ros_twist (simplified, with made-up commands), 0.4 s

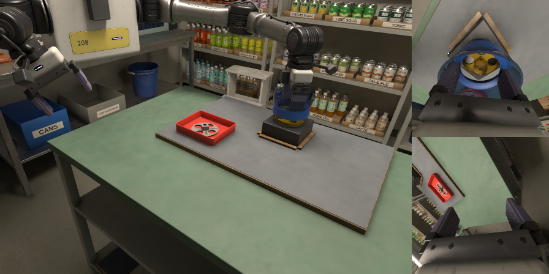R 421 -235 203, 20 39 -90, -26 -86 -44, 94. L 681 315 135, 0 -1 -100, 75 -66 1, 77. Base. Camera 1090 -397 468, -64 57 -51, 66 75 2

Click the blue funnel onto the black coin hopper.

right_twist: {linear: {x: 0.000, y: 0.000, z: 0.000}, angular: {x: 0.00, y: 0.00, z: 0.00}}
right_gripper: {position: 0.094}
left_twist: {linear: {x: 0.000, y: 0.000, z: -0.058}, angular: {x: 0.00, y: 0.00, z: 0.00}}
left_gripper: {position: 0.080}
cmd_vel: {linear: {x: 0.000, y: 0.000}, angular: {z: 0.000}}
